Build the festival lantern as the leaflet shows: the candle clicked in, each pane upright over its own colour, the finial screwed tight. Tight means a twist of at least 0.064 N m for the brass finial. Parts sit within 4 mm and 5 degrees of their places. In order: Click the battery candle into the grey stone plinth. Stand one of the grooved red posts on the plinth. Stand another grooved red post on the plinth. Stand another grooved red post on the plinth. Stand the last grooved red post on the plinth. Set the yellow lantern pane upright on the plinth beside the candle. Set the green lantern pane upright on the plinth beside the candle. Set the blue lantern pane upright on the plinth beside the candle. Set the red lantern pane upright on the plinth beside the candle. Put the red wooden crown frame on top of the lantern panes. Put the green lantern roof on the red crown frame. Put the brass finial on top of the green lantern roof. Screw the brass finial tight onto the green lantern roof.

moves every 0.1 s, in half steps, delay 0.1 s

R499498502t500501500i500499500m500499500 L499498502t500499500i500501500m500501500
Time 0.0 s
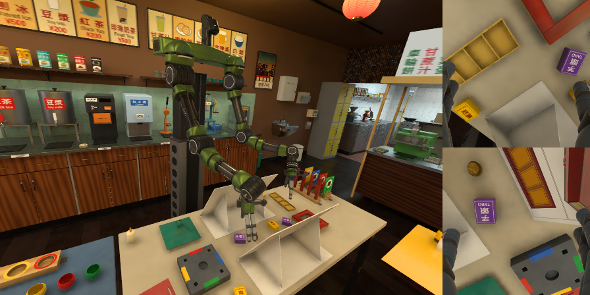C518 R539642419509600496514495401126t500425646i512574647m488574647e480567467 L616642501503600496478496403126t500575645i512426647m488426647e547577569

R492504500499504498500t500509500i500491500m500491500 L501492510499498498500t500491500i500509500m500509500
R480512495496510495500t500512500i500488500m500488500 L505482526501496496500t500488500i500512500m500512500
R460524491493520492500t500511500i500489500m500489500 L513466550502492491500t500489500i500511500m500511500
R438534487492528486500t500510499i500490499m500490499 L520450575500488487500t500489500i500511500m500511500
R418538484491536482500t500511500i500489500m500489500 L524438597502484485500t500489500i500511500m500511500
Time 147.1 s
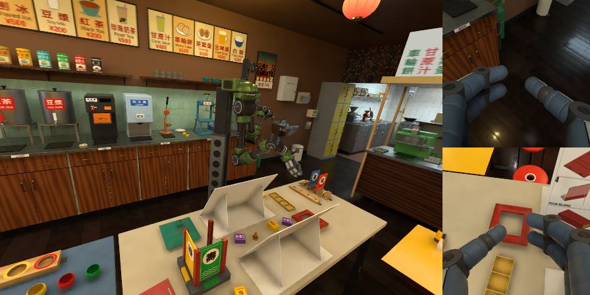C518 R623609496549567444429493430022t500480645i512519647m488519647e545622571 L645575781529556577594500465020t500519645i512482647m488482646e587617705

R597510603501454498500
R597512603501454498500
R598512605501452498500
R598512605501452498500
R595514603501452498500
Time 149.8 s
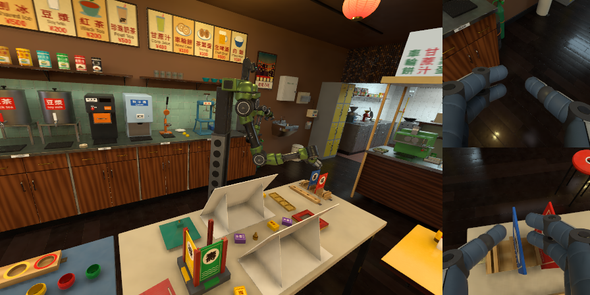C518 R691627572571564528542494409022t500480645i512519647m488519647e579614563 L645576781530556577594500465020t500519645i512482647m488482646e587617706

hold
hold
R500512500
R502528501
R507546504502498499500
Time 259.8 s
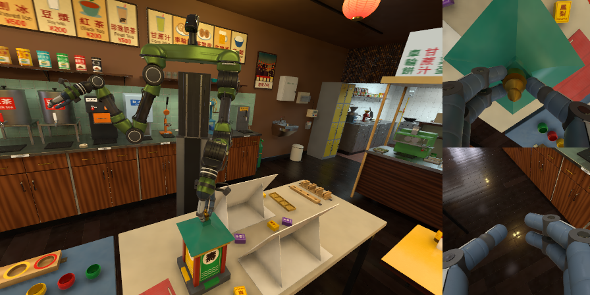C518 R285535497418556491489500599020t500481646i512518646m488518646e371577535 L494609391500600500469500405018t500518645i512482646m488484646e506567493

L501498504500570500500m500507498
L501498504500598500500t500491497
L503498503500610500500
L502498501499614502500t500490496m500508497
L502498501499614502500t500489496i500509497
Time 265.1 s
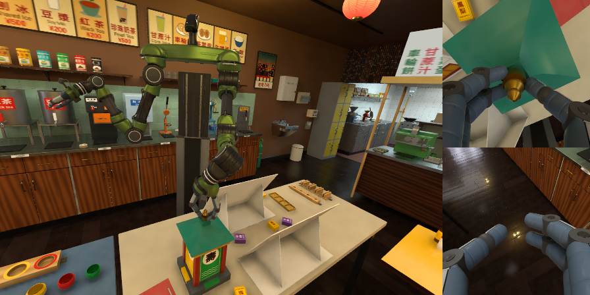C518 R285535497418556491489500599020t500481646i512518646m488518646e371577535 L494609392500600499402501520017t500518644i512482646m488484646e511552475

L501496504502578499500
hold
hold
L502498506500504500500t500494498i500507498m500505499
hold
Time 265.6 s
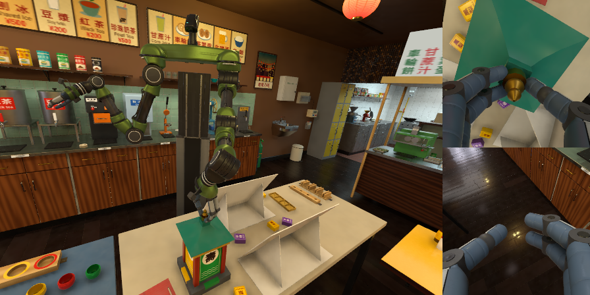C518 R285535497418556491489500599020t500481646i512518646m488518646e371577535 L493609392500600500423500564017t500518644i512482646m488484646e509540467

hold
Lt500493498
hold
Lt500495498i500505498m500504498
Lt500498499i500502499m500501499
L501498502t500501500i500499500m500499500
Lt500502500i500498500m500498500
L502498501500492500500t500503500i500497500m500497500
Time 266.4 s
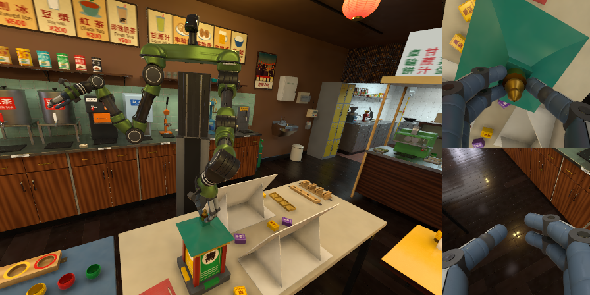C518 R285535497418556491489500599020t500481646i512518646m488518646e371577535 L493609392500600500424500565020t500519645i512481647m488483646e509541467

L502498501500462500500t500504500i500496500m500496500
L502498501500430500500t500504500i500496500m500493500
L501498504500404500500m500493500
L501498504498394501500t500502501m500496500
L501498504499390502500m500499500
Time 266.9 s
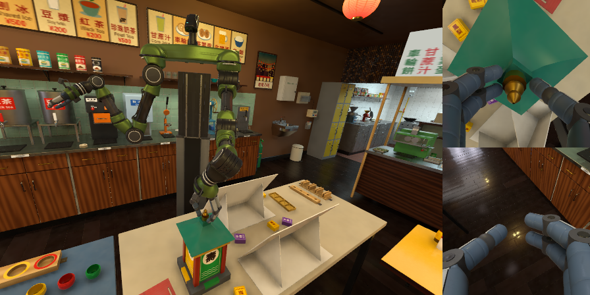C518 R285535497418556491489500599020t500481646i512518646m488518646e371577535 L493609391501600500407501538031t500524645i512476647m488476646e510547471

L503498503499388502500
L502498501499388502500
L501498502498390501500
L501498502498390501500
L501498502498390501500
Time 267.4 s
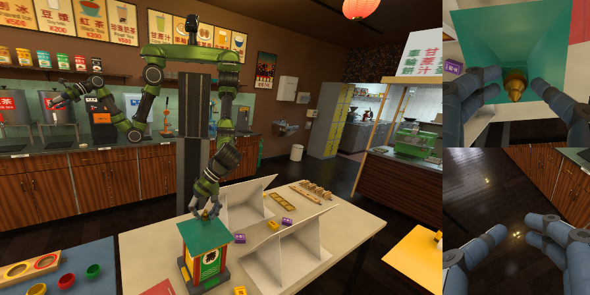C518 R285535497418556491489500599020t500481646i512518646m488518646e371577535 L494609391500600500408501460033t500525646i512476647m488475646e510561485

L502498501498388501500
L501498502498394501500
L501498502498424501500
hold
hold
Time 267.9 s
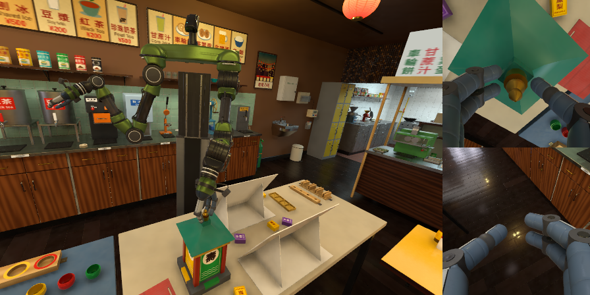C518 R285535497418556491489500599020t500481646i512518646m488518646e371577535 L494609391500600500460500408033t500525646i512476647m488475646e507567493

L502500501t500495500i500504500m500504500
Lt500494500i500505500m500505500
Lt500494500i500505500m500505500
Lt500494500i500505500m500505500
Lt500494500i500505500m500505500
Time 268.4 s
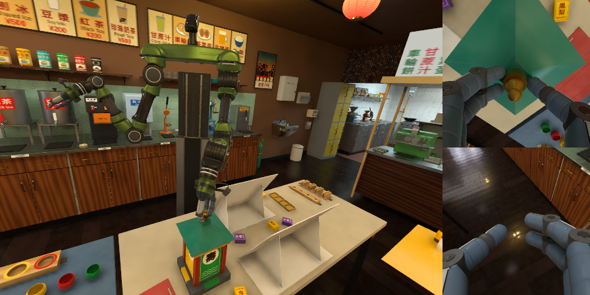C518 R285535497418556491489500599020t500481646i512518646m488518646e371577535 L494609391500600500466500406023t500520646i512480647m488479646e506567493

Lt500500499i500501500m500505500
Lt500497499i500502500m500501500
Lt500491497i500506498m500504499
Lt500485495i500510497m500507497
Lt500483493i500513495m500511496
L503498503500506500500
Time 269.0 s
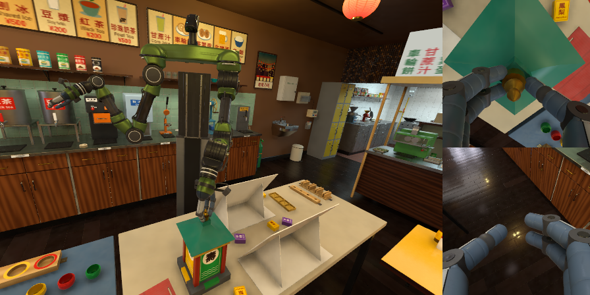C518 R285535497418556491489500599020t500481646i512518646m488518646e371577535 L494609391500600500466500406018t500517646i512481647m488482647e506567493

L501498504500536500500i500513495m500512495
L501498504500572500500m500512496
L501498504500600500500
L503498503501614502500
L501498502501618502500
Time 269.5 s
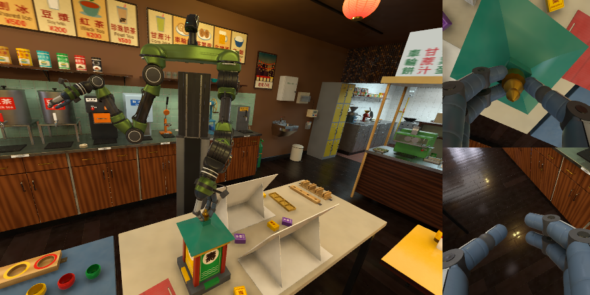C518 R285535497418556491489500599020t500481646i512518646m488518646e371577535 L493609391501600500438501421017t500516645i512482647m488483646e508565491

L502498501501618502500
L501498502499618502500
L503496503501616502500
L501496504501604502500
L503498503501590502500
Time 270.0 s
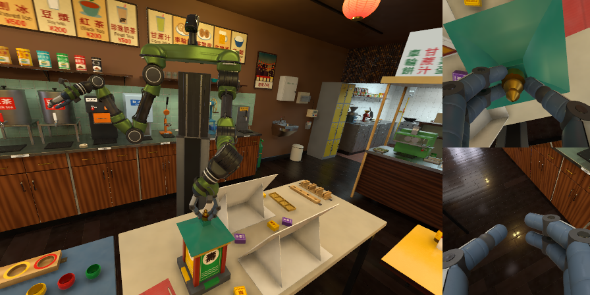C518 R285535497418556491489500599020t500481646i512518646m488518646e371577535 L493609392501600500400501494017t500516645i512482647m488483647e511556480

L501498504501578502500
L501498504501570502500
L501498504500550500500
hold
hold
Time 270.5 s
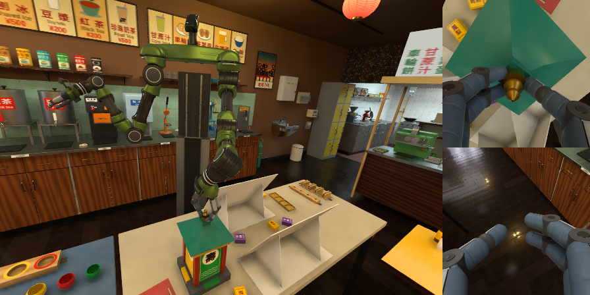C518 R285535497418556491489500599020t500481646i512518646m488518646e371577535 L493609392500600500412500548017t500516645i512481647m488483646e510545470

hold
hold
L501498504500518500500
L501498504500530500500
L501498504500530500500
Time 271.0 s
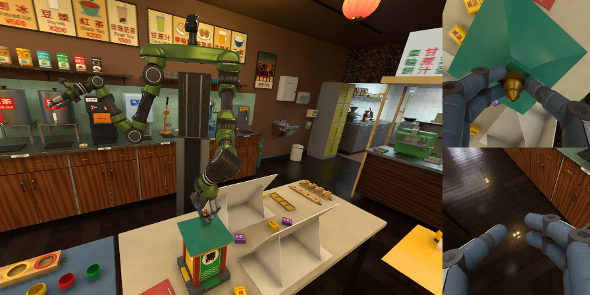C518 R285535497418556491489500599020t500481646i512518646m488518646e371577535 L493609392500600499416500555017t500516645i512481647m488483646e510544469

hold
Lt500486495i500516495
hold
hold
hold
L502498501t500492497i500508497m500504498
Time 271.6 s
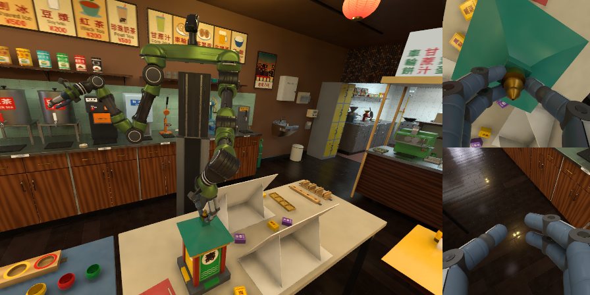C518 R285535497418556491489500599020t500481646i512518646m488518646e371577535 L493609392500600499422501563017t500516645i512480647m488485646e509541467

Lt500499500i500501500m500499500
Lt500501500i500498500m500498500
Lt500503500i500498500m500497500
Lt500504500i500497500m500497500
L501498504500498500500t500509500i500493500m500492500
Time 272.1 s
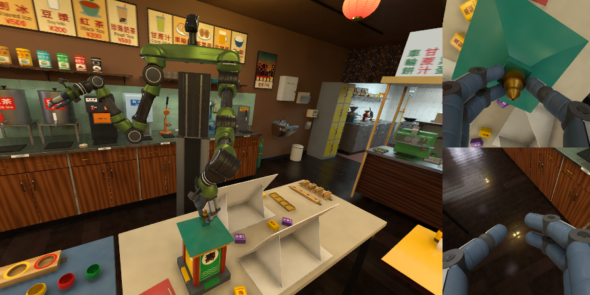C518 R285535497418556491489500599020t500481646i512518646m488518646e371577535 L493609392500600500422500563022t500519646i512478647m488482646e509541467

L501494504500494500500t500513500i500491500m500486500
L501490504500486500500t500509500i500494500m500486500
L503488503500480500500m500493500
L503484503500474500500m500499500
L501480504501472502500m500502500
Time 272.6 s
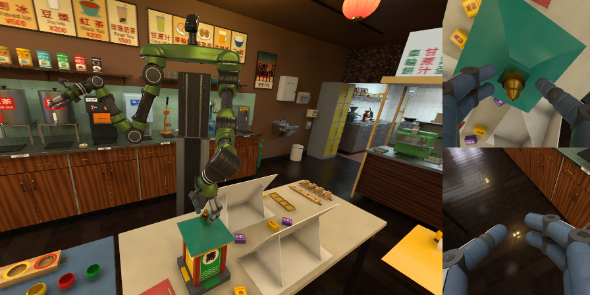C518 R285535497418556491489500599020t500481646i512518646m488518646e371577535 L493607392500600500418501557045t500531646i512470647m488468647e509543468

L503472503500468500500
L502456499498466501500
L503442491496464501500
L504434470490466503500
L504436451486470502500
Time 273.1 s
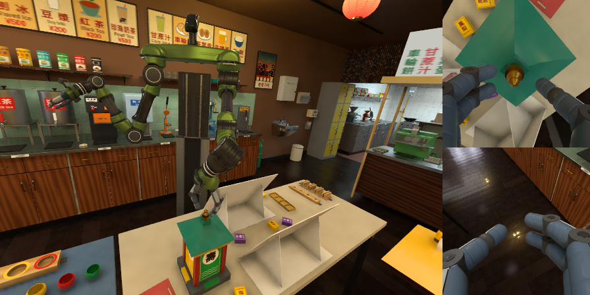C518 R285535497418556491489500599020t500481646i512518646m488518646e371577535 L493600391500600499407501536044t500531646i512470647m488470647e510547472

L499442446480476504500
L491450457476480505500
L478464488474488505500
L466480527475496507500
L453496568475506507500
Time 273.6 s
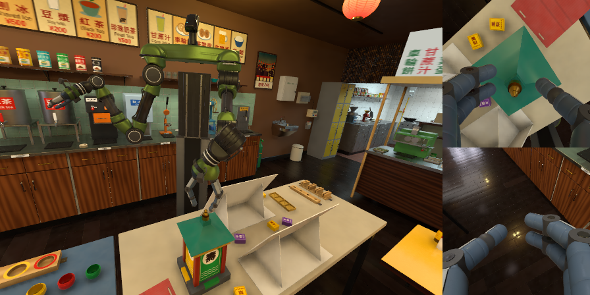C518 R285535497418556491489500599020t500481646i512518646m488518646e371577535 L491589382499599484402502521044t500531646i512470647m488470647e510547472

L445506597476512509500
L440514616478516509500
L440518622478516509500
L442520621479516508500
L446518614479516508500
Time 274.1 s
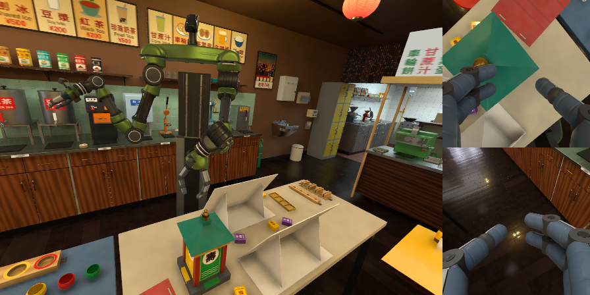C518 R285535497418556491489500599020t500481646i512518646m488518646e371577535 L479591402491594468404501529044t500531646i512470647m488470647e507567493

L459514593483514507500
L470510569487510506500
L483506542
hold
L500500506501502502500
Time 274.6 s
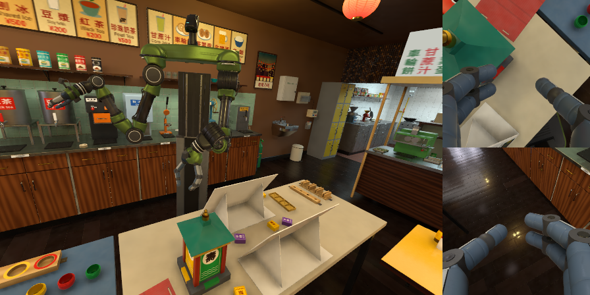C518 R285535497418556491489500599020t500481646i512518646m488518646e371577535 L471593417485590459407501536044t500531646i512470647m488470647e506576512

hold
L502498501
hold
hold
hold
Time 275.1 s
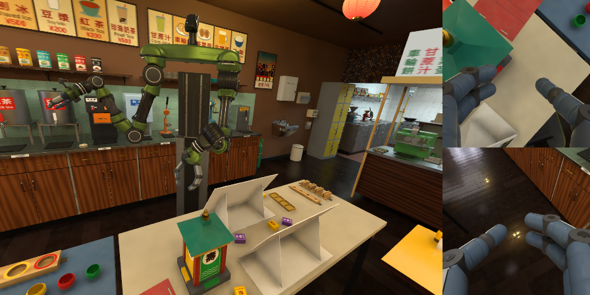C518 R285535497418556491489500599020t500481646i512518646m488518646e371577535 L471594417484590460407500537044t500531646i512470647m488470647e506577513

hold
hold
hold
hold
hold
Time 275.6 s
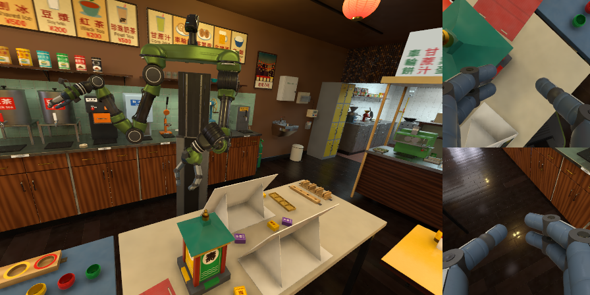C518 R285535497418556491489500599020t500481646i512518646m488518646e371577535 L471594417484590460407500537044t500531646i512470647m488470647e506577513

done
